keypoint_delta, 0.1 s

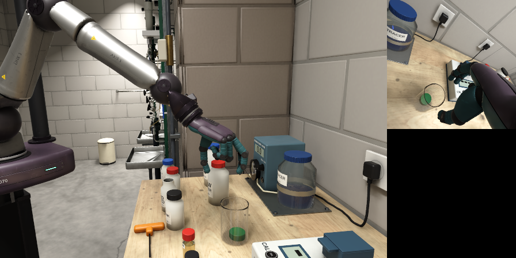R 67 222 611, 10 99 -3, 95 -11 -29, 66, tips 15 6 124, 24 87 125, 6 87 125, -10 41 65, -22 39 59. Camera 406, 0 20 98, 100 2 0

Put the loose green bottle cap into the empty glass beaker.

R465474510495500503504500500t500500500i500500500m500500500r500500500l500501500
